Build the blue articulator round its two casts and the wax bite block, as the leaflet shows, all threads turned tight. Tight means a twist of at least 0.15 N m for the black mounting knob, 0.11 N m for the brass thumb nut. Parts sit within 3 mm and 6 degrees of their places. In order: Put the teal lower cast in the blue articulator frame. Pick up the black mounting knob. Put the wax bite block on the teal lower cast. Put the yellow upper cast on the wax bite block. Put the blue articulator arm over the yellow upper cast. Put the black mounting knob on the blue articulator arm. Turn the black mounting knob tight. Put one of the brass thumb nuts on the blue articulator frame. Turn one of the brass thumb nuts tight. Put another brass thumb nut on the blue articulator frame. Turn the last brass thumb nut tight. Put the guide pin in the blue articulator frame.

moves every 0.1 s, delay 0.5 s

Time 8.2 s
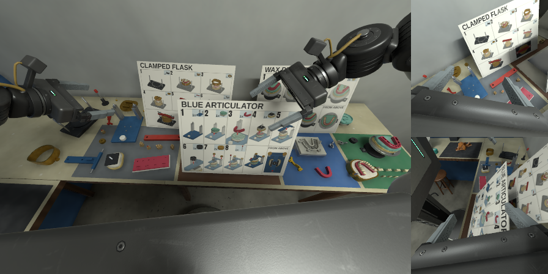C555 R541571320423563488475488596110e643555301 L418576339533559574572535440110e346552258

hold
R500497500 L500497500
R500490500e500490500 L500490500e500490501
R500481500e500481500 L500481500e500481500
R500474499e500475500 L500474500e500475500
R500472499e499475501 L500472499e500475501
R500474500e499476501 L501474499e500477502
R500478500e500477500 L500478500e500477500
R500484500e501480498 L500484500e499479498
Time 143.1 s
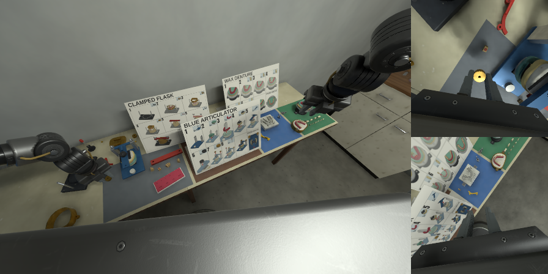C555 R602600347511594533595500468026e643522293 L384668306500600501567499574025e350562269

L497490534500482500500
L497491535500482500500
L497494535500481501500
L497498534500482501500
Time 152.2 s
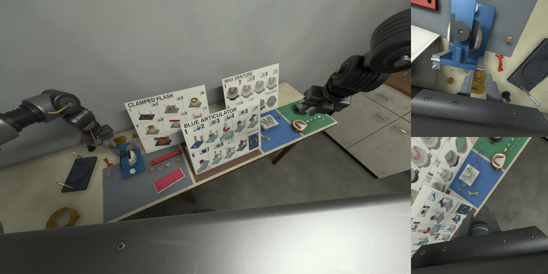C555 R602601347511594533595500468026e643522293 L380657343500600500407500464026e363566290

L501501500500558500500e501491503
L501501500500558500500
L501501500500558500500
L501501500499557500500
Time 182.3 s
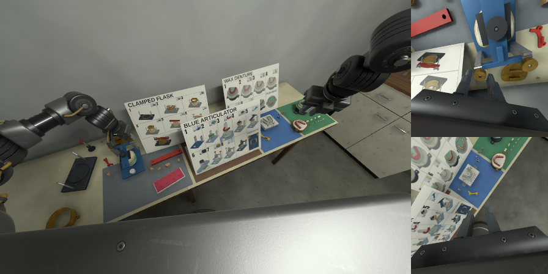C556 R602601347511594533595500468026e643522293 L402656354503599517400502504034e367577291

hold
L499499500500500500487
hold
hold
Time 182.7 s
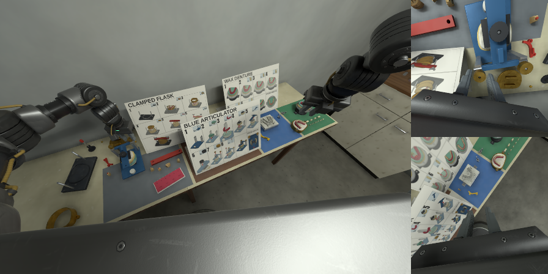C556 R602601347511594533595500468026e643522293 L402657354500600501400500495034e375572301

hold
hold
L500500500500500500494
hold
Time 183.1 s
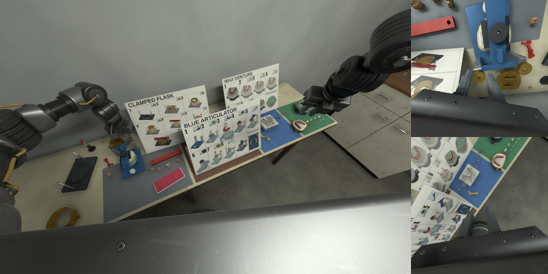C555 R602601347511594533595500468026e643522293 L401657354500600500400500495028e376572302

hold
L501500500500522500500e500482505
L500501500500544500500e500475506
L500501500500556500500
L500500500500556500500
L500500500500557500500
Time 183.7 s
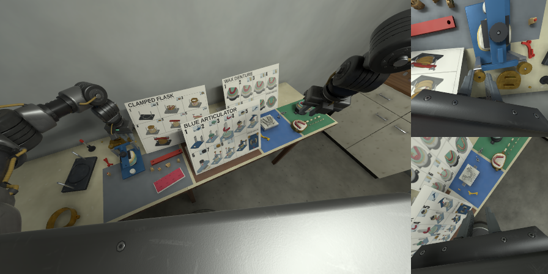C555 R602601347511594533595500468026e643522293 L401657354500600500400500495025e376572302

L501500500500557500500e502488504
L501500500500556500500
L501501500500553500510
L501500500500534500508
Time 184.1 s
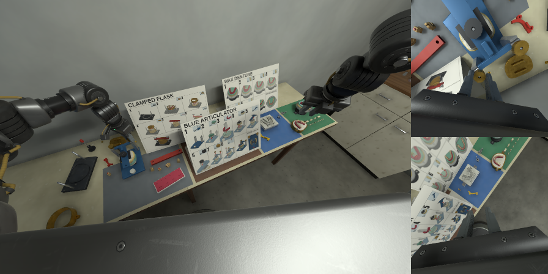C555 R602601347511594533595500468026e643522293 L401657354500600500413500550025e376565304

L501500500500515500500
hold
hold
hold
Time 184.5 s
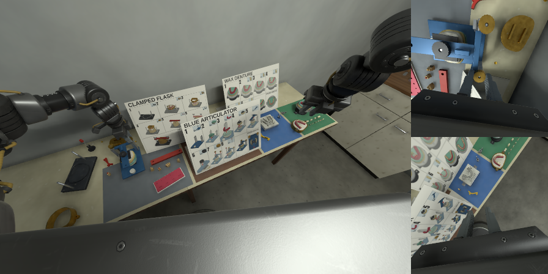C555 R602600347511594533595500468026e643522293 L401656354500600500474500596025e376561305

L500500500500496500500
L499500499500477500500
L499500499500455500500
L499500500500443500500
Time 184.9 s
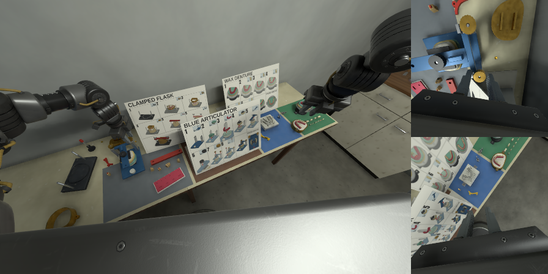C555 R602600347511594533595500468026e643522293 L402657354500600500496500600033e377560305

L500500500500440500500e499508498
L500500500500440500500
L500499500500440500500e499505498
L500499500500440500500e500500500
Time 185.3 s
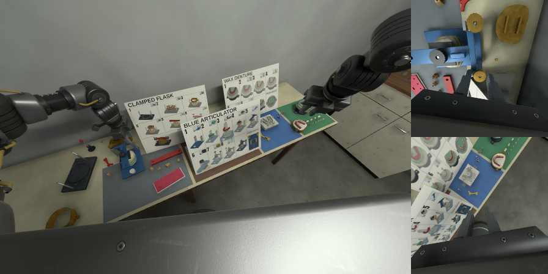C555 R602600347511594533595500468026e643522293 L401656353500600500476500597033e376560305

L500500500500441500500
L501500500500440500500
L500500499500444500500
L500499500500463500500
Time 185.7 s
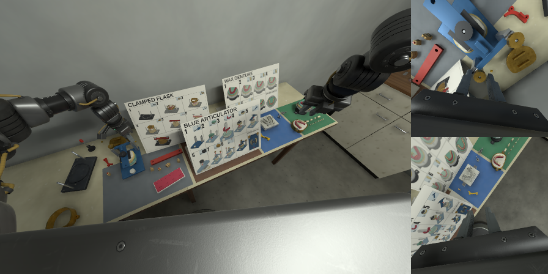C555 R602600347511594533595500468026e643522293 L401656354500600500412500548033e376564304

hold
L500500500
L500500500500500500487
hold
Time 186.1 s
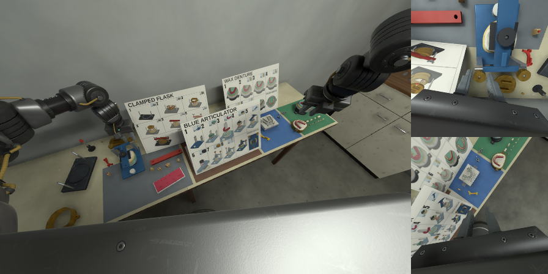C555 R602600347511594533595500468026e643522293 L402656354500600500405500468033e376566304

hold
hold
L500500500500504500500
L500500500500523500494e500494501
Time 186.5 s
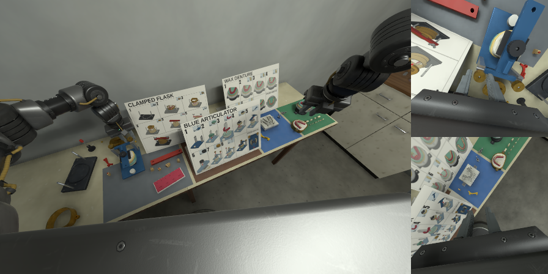C555 R602600347511594533595500468026e643522293 L402656354500600500415500448033e376568303

L500501500500545500500
L500501500500557500500
L500501500500559500500
L500501500500559500500e501489503
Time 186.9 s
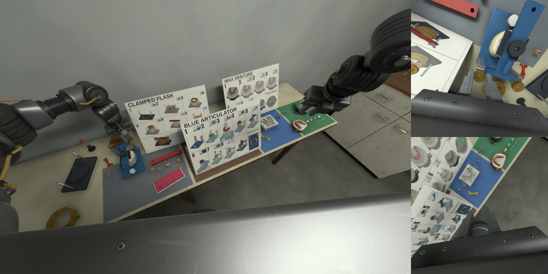C555 R602600347511594533595500468026e643522293 L402656354500600500415500448025e376568303

L501501500500560500500
L501501500500560500500
L501501500500560500500
L501501500500559500500e503489504
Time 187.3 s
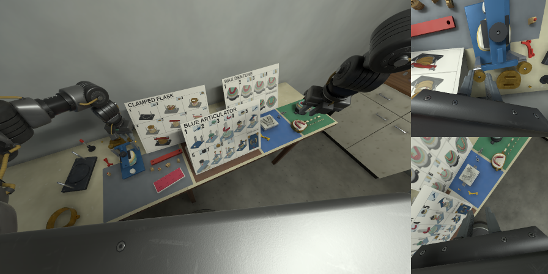C555 R602601347511594533595500468026e643522293 L401657354500600500400500505025e376565304

L501501500500556500510
L501501499500537500508
hold
hold
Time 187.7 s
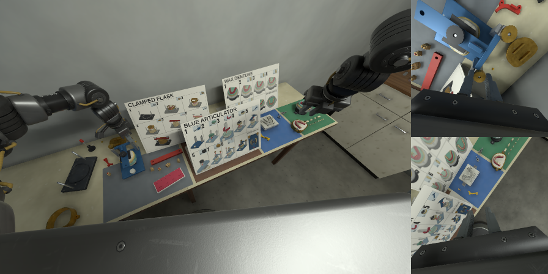C555 R602600347511594533595500468026e643522293 L401657354500600500437500577025e376561305

L499499500500496500500
L499499500500477500500
L499500500500456500500
L500500500500443500500e499508499
